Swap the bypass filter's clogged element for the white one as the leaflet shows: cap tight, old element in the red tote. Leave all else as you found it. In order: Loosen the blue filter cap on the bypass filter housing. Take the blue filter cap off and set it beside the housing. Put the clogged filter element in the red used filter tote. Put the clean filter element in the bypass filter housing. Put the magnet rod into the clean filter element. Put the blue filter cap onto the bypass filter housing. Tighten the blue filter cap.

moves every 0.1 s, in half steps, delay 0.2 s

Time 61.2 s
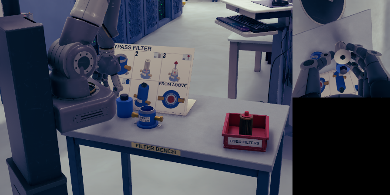C522 R458661659495600505427493568044t500469676i530523677m500536679r470521677e477513598

R594462493500500500500
R592464492
R589466492502500501500
R579482493
R564502494
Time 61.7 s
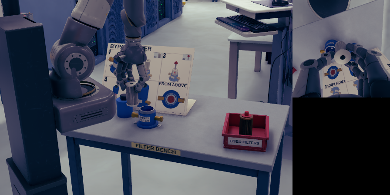C522 R484650657493600506427491568044t500469676i530522676m500536679r470521677e484511583

R538518497
R514524500
R503516499
hold
hold
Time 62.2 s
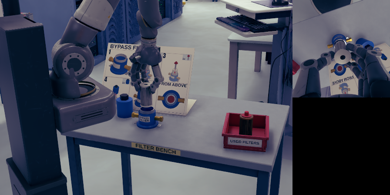C522 R494653656493600506427491568044t500469676i530522676m500536679r470521677e489514582

R500500500
hold
hold
hold
R500508500
R502518501501500498500
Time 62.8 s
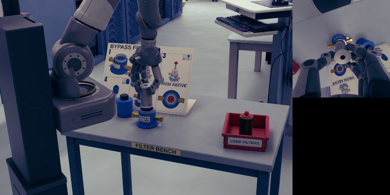C522 R494654656493600506427491568044t500469676i530522676m500536679r470521677e489514583

R501528503
R500536500
R500544500
R500546500
R500540500
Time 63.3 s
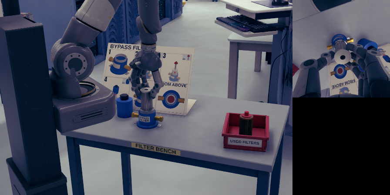C522 R494660656494600506427491568044t500469676i530522676m500536679r470521677e492517586

R500532500
R500518500
R501506498
hold
hold
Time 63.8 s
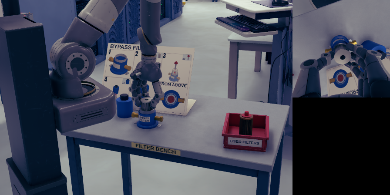C522 R494670656494600506427491568044t500469676i530522676m500536679r470521677e496522592

R500500500
hold
Rt500508498i500499500m500488498
Rt500503499i500499500m500496499
R500498500t500499500i500501500m500501500r500501500
Rt500498500i500502500m500502500r500502500
R500494500t500497500i500504500m500503500r500504500
R500478500t500496500i500505500m500504500r500505500
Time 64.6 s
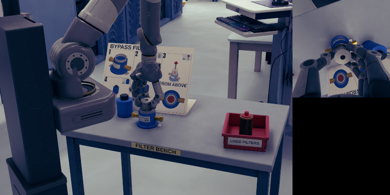C522 R494670656494600506427491568047t500467676i530523677m500538679r470522677e496522592

R507458497t500488500i500516501m500510499r500518501
R527438489t500488500i500517501r500518501
R547432481t500505500i500498501m500493499r500497501
R572450471t500512500i500489501m500488500
R591474464t500512500i500489500m500488500
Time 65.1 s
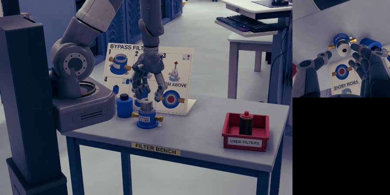C522 R499657654495600507427492568064t500458676i530538678m500545678r470537678e492516583

R600492461t500510500i500495500m500488500
R601500459t500505500i500496500m500488500r500497500
R599502460498502499500t500504500i500497500m500495500e537524469
R599504460m500495500
R600504461498500499500t500503499i500499499m500499499r500498499
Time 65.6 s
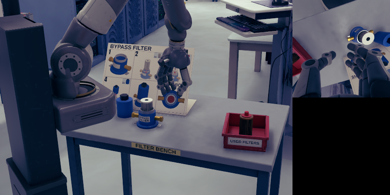C522 R523654644494600507427491568032t500472676i530526678m500527678r470525678e497518573

R600502461498500499500t500501500i500499500m500498500r500499500
R599502460
R598502462
R600502461499500497500
R600502461
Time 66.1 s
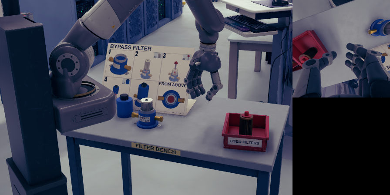C522 R554654632494600506428492569028t500474676i530524678m500525678r470524678e509527565

R599502460
R598504462497502498500
R587504467
R574508472499500497500
R548516482i500501500
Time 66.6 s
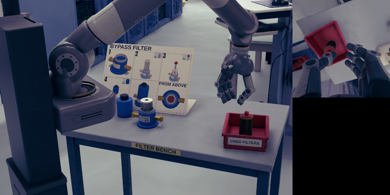C522 R580655621495600504428493569028t500474676i530524678m500525678r470524678e518538563

R524522489
R507516497
hold
hold
hold
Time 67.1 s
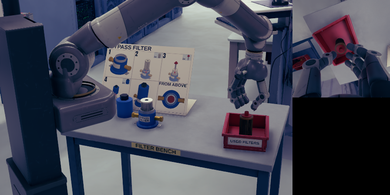C522 R587659618495600504428494569028t500474676i530524678m500525678r470524678e521543563

hold
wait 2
R500514500
R497528501
R497530501
R500524500t500504500i500496500m500496500r500496500
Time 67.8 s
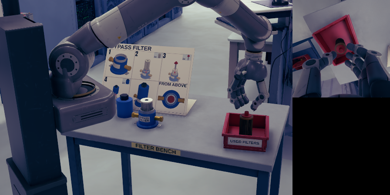C522 R587661618496600504428494569028t500474676i530524678m500525678r470524678e522544563

R501516498t500508500i500493500m500493500r500494500
R501508498t500503500i500498500m500498500r500499500
R500502500t500502500i500497500m500497500r500498500
Rt500504500i500495500m500495500r500495500
Rr500495500
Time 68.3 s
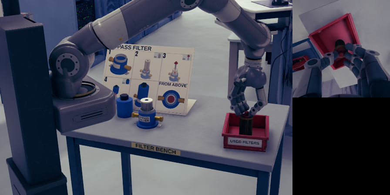C522 R587666618496600504428494569018t500479676i530520678m500520678r470520678e523546563

Rt500505500i500495500m500495500r500495500
Rt500501499i500500499m500499499r500500499
Rt500503498i500499499m500498498r500500499
R500498500t500506497i500499499m500496498r500499499
R500484500501500503500i500498499
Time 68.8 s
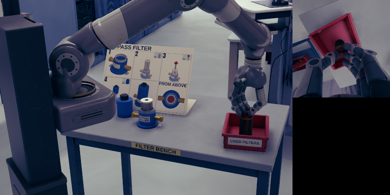C522 R587666618496600504428494569013t500481676i530515678m500517678r470515677e523546563

R500466500502500504500
R501454498503500502500m500494499r500498500
R498446499502500504500i500499500m500494498e491484484
R497430501502500504500e484476487
R492418504i500499500
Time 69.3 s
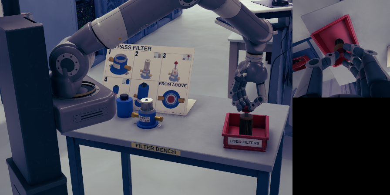C522 R587658618494600506428491569011t500483675i530514677m500518678r470514677e521543561

R464426514m500494498
R432446527
R413472536
R407490539
R402498538
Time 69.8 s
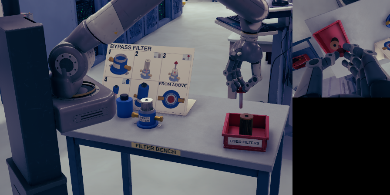C522 R577640623493600507428490569011t500483675i530513677m500517678r470513677e511529560

R404498537
R402498538
R404500539
R405498538
R405498538
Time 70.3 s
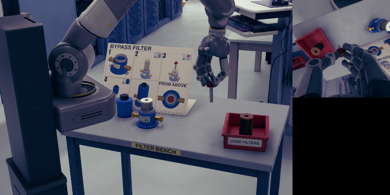C522 R550640633493600507428490569011t500483675i530513677m500517678r470513677e500519564

R402498538e470478513
R402498538
R404498537
R405498538
R404498539
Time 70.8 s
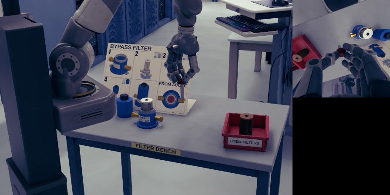C522 R523640644493600507428490569011t500483675i530513677m500517678r470513677e490512569

R406498536
R416500533
R431504528
R456514519
R478522507t500504499m500493498
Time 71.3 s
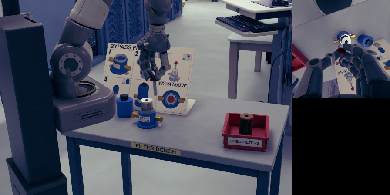C522 R498640654493600507428490569011t500483675i530513677m500517678r470513677e482509576

R493516503
hold
hold
hold
hold
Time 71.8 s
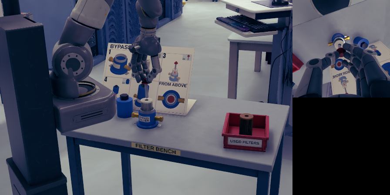C522 R493643656492599507428490569011t500483675i530513677m500517678r470513677e484510578

hold
hold
R501514498502500501500
R501532498503500502500
R500544500
R500548500
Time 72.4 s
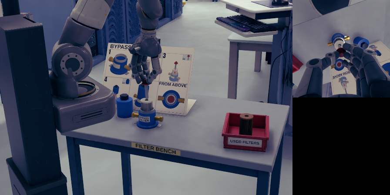C522 R493647656492599508428488569011t500483675i530513677m500517678r470513677e486511579

R500548500
R500546500
R500538500
R500528500
R501516498
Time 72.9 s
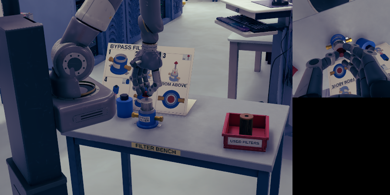C522 R494659656491599508428488569011t500483675i530513677m500517678r470513677e493517585

R499506497
Ri500499500m500492497
R500500500
hold
hold
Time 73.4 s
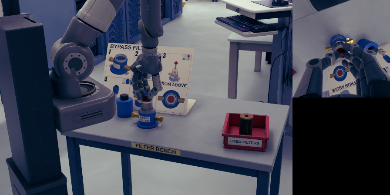C522 R494662656491599508428488569011t500483675i530512677m500517678r470513677e493518586

R500498500t500504499m500494498
Rt500501500m500498499
R500496500t500499500i500501500m500501500r500501500
R500494500t500498500i500503500m500502500r500503500
R498478503500498500500t500497500i500504500m500503500r500504500
R493462507500494500500t500495500i500505500m500504500r500505500
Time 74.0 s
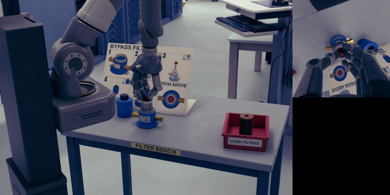C522 R494661656491599508428488569014t500482676i530512677m500518679r470513677e493517586

R482462519498482499500t500488500i500514501m500511500r500513501
R472472532498470499500t500480500i500522501m500518500r500521501
R465488539498466499500t500474500i500525501m500523499r500524501
R465502539498466496500t500471500i500528501m500526499r500527500
R466508537498464496500t500480500i500521500r500521500
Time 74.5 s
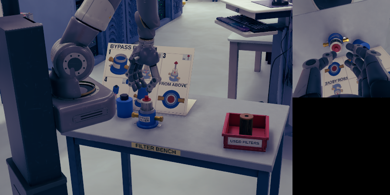C522 R489653661491599506418489556042t500467676i530530678m500532679r470531678e491516587

R467508538499464497500t500488500m500511500
R467510536499464497500
R467510536501466496500
R467510536501466496500m500501500
R466510537499464497500
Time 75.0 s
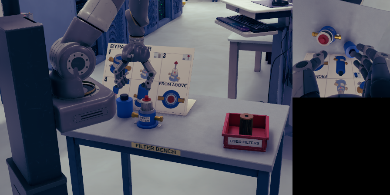C522 R479656672493600502403493524088t500444676i530555678m500555678r470555678e492521598

R466512537499464497500
R466516537501466496500
R475522527501474496500
R487524513501482498500
R498516503501490498500
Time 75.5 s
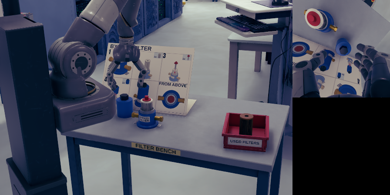C522 R470659682496600500400496491089t500443676i530555678m500555678r470555678e491528610

hold
hold
hold
R500500500
hold
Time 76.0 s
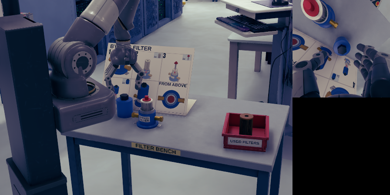C522 R469662683498600500401498485089t500443676i530555678m500555678r470555678e491529611

hold
R498506499501500503500
R499516497e515514503
R499528497
R498540499
R500550500
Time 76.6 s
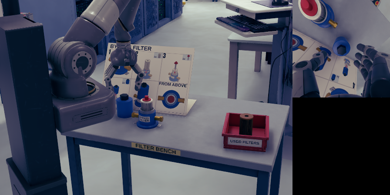C522 R469665683496600500401496485089t500443676i530555678m500555678r470555678e493531612

R500556500
R500548500
R501534498t500504500i500495500m500496500r500496500
R501518498t500512500i500488500m500488500r500488500
R500510500i500488500m500488500r500488500
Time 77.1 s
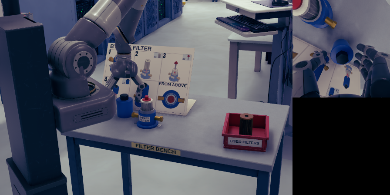C522 R469677683496600500401496485089t500443676i530555678m500555678r470555678e495537618

Rt500512500i500488500m500488500r500488500
Rt500512500i500489500m500501500r500488500
Rt500505499i500499500m500498500r500498500
Rt500516497i500496499m500490499r500495499
Rt500525493i500491498m500480497r500491498
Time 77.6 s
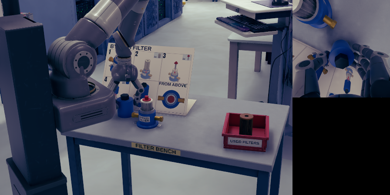C522 R469680683496600500401496485067t500456676i530538678m500547678r470538678e495539619

Rt500527492i500488497m500478496r500489497
R500496500t500531491i500483497m500471495r500486497
R500480500t500530491m500470495
R501458498
R501430498
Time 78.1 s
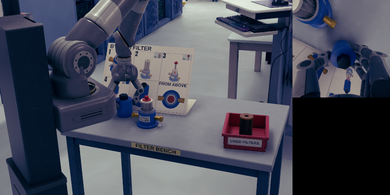C522 R469680683496600500401496485064t500460675i530536677m500547678r470535677e495538618

R503410495
R512402486
R524406475
R542420458
R555436443
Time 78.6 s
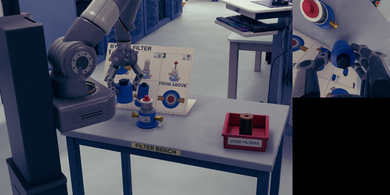C522 R471658681497600500401497485064t500460675i530536678m500547678r470534677e491524604

R566454433e503468420
R569470428
R564478432
R555486443
R536502464
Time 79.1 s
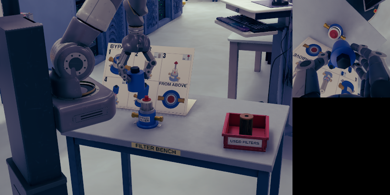C522 R487644664496600501401497485064t500460675i530536678m500547678r470534677e490515583

R519518482
hold
R501504498
hold
hold
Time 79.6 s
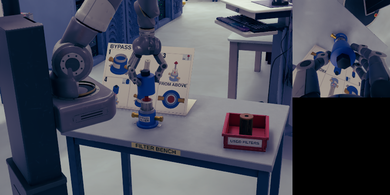C522 R494645657496600500401496485064t500460675i530536678m500547678r470534677e491514579

hold
hold
hold
R501514503496500502500
R502530504495500504500
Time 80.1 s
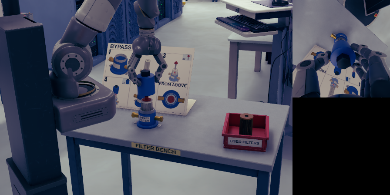C522 R494645657496600500401496485064t500460675i530536678m500547678r470534677e491514579

R501542503
R500546500
R499546497
R498544499
R500536500
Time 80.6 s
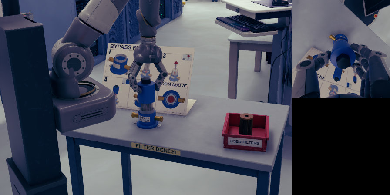C522 R494656657494600497401494485064t500460675i530536678m500547678r470534677e498521586

R500526500
R501516498
R501510498
hold
hold
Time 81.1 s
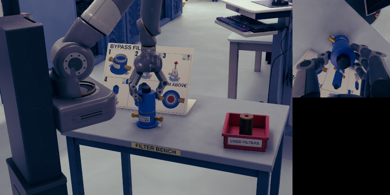C522 R494663657494600498401494485064t500460675i530536678m500547678r470534677e500524589

R499502502500522500500
R500502500500548500500
R498502499500574500500
R498502499500596500500
R497502498500604500500
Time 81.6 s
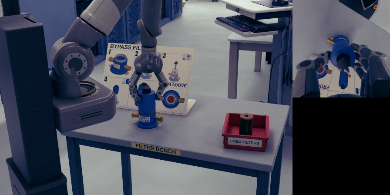C522 R494663656494600500402494519064t500459675i530536678m500546678r470534677e498522589

R496502499500606500500
R496502499500606500500
R494502501500606500500m500472494r500490498
R494502501499606502500
R493502503500606500500
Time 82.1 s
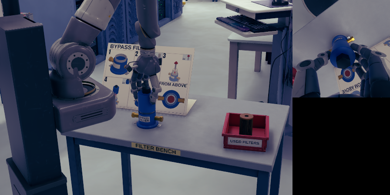C522 R493663656497600505464494593064t500459675i530535678m500546678r470533677e487516593

R492502504500606500500
R492502504500606500500
R494502506500606500500e462494525
R493502507500606500500
R494502508502606501500
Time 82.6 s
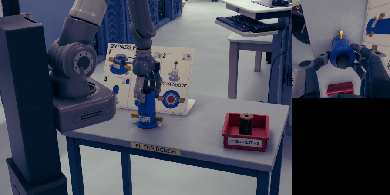C522 R493663656502600505560494580064t500459675i530535678m500546678r470533677e474512600

R496502509500608500500
R496502509500610500500
R498502511501610498500
R499502512501610498500
R499502512500610500500
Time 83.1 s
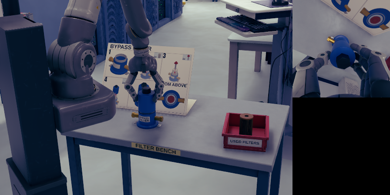C522 R492664656506600500599494488064t500459675i530535678m500546678r470533677e463512607

R502502511500612500500
R503502509501612498500
R503502509501606498500
R504502508501596498500
R504502508501576498500
